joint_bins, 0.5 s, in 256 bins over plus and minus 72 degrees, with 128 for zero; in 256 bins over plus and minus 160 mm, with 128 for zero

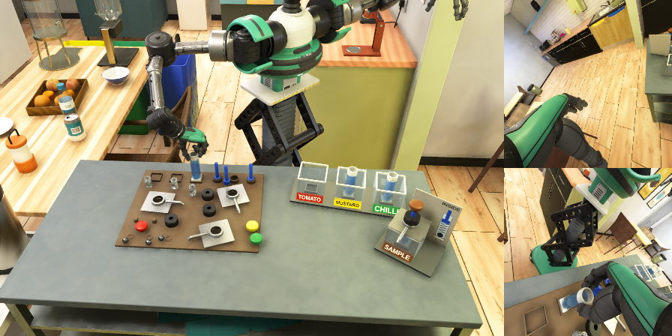R joints 92 136 -104 108 119 -93 -117, 92 -515 120, 0 -1 -100, 7 100 -1, 26, tips 15 24 125, 24 65 126, 7 65 126, -10 40 66, -22 39 59. L joints 109 86 -60 108 92 -100 22, 380 400 464, 0 0 -100, -100 0 0, 96, tips 15 12 123, 21 -106 124, 4 -106 125, -13 -107 122, -28 -104 102. Torso joints 337. Base. Camera 1083 -1080 985, -59 49 -64, 65 76 -1

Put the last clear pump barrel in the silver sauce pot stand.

128 128 129 128 128 127 128 22 129 143 124 126 121 126 127 122 126 128 129 124 129 129 125 128 128 128 128 128 128 128 255 128 128 128 128 128 128 128 128 128 128 128 128 128 128 128 128 128 128 128
